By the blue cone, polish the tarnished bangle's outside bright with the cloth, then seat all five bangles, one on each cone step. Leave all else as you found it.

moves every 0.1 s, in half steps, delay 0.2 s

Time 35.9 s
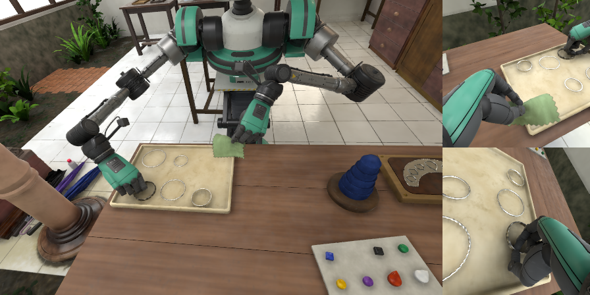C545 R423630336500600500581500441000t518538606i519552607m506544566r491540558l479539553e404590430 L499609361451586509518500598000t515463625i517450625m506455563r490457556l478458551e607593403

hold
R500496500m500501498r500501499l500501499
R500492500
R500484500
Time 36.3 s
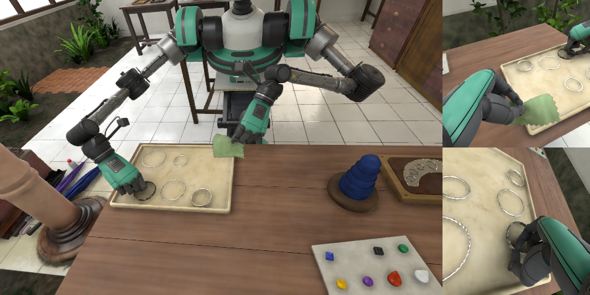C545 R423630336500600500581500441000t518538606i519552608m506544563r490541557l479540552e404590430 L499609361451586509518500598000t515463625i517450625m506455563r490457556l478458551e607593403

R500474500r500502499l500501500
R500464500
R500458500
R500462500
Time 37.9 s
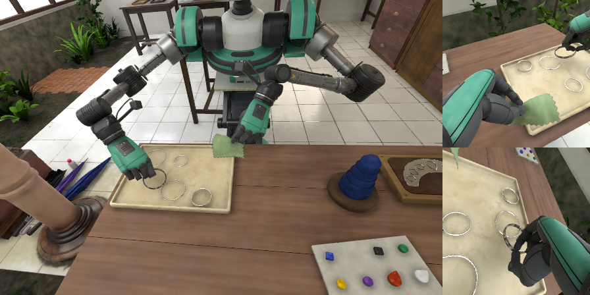C545 R438619343500600500572501431000t518538606i519552608m506545562r490543556l478542551e400589436 L499609361451586510519500598000t515463625i517450625m506455563r490457556l478458551e607593403

R599498540500526500500
R592498539500526500500
R586504535500524498500
R567514527500518498500
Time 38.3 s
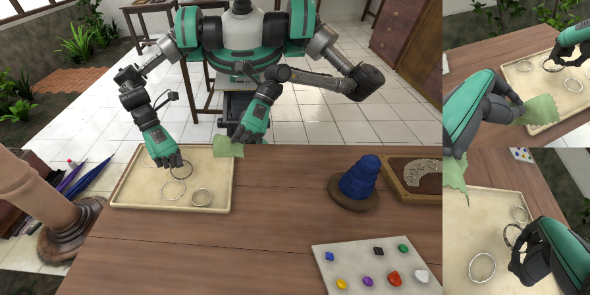C545 R458619351500600500558500419000t518538606i519552608m506545562r490543556l478542551e399590439 L499609361451587509518500598000t515463625i517450625m506455563r490457556l478458551e607593403

R546526517500512498500
R523532510500506500500
R506534503
R500532502
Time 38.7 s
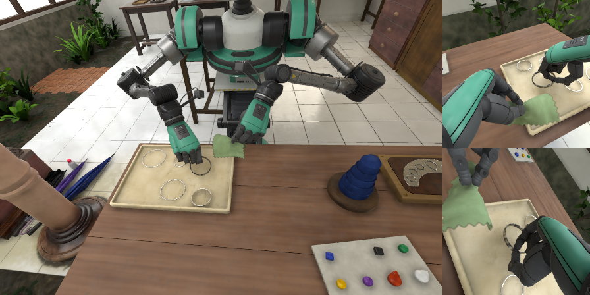C545 R468623355500600500550500413000t518538606i519552608m506545562r490543556l478542551e401594438 L499609361451587510518500598000t515463625i517450625m506455563r490457556l478458551e607593403

R498524500
R500516500
R500510500
R500506500
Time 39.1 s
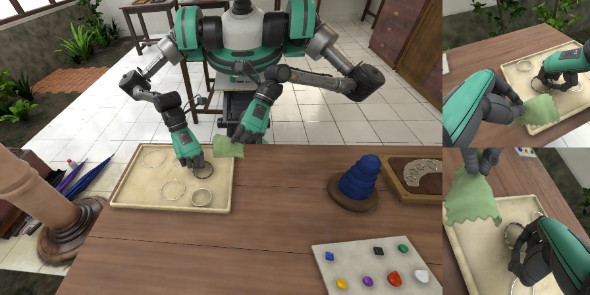C545 R468629355500600500550500413000t518538606i519552607m506545562r490543556l478542551e401595439 L499609361451587509518500598000t515463625i517450625m506455563r490457556l478458551e607593403

R500502500500502500500t500503499m500500501r500500501
hold
Rm500500502r500499501l501499501
Rt500502499i500497499
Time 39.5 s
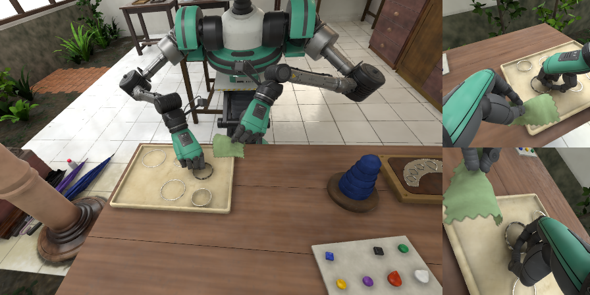C545 R468629355500600500549500413000t518538605i519552607m506545563r490543557l478541552e401596439 L499609361451587509518500598000t515463625i517450625m506455563r490457556l478458551e607593403

Rt500501500i500499500m500500499r499500500l500501500
Rt500499500i500501500m500500499r500501499l500501499
Ri500502500
Rt500498500i500502500
Rt500497501i499503500
Rt500494502i499507500m500500502r500499502l500499501
Rt500493501i499510500m500499506r500500503
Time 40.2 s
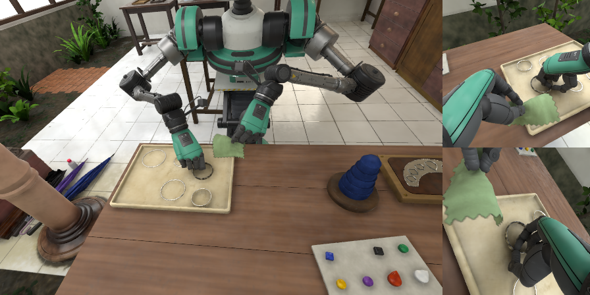C545 R468629355500600500549500413000t518537605i519554607m506545563r490543556l478542551e401596439 L499609361451587509518500598000t515463625i517450625m506455563r490457556l478458551e607593403

Rt500495501m500500506r500499504l500498505
Rt500498499m500500506l500499504
Rm500500505r500497504
Rm500499504r500498504l501499503
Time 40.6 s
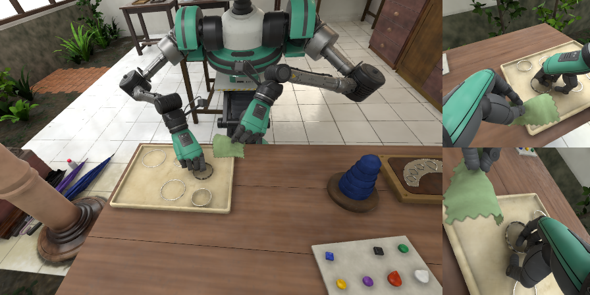C545 R468629355500600500549500413009t518530607i518564607m506544570r490542560l478540555e401596439 L499609361451587509518500598000t515463625i517450625m506455563r490457556l478458551e607593403

Rl501499503
R500494500r500500502
R500486500m500500501r500500502l500500502
R500470502
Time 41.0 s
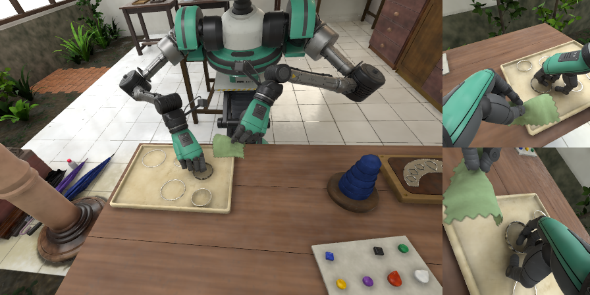C545 R468629355500600500549500413009t518530606i518564607m506543573r490540564l479539558e401596439 L499609361451587509518500598000t515463625i517450625m506455563r490457556l478458551e607593403

R500460502
R500458500
R500464500
R500480500
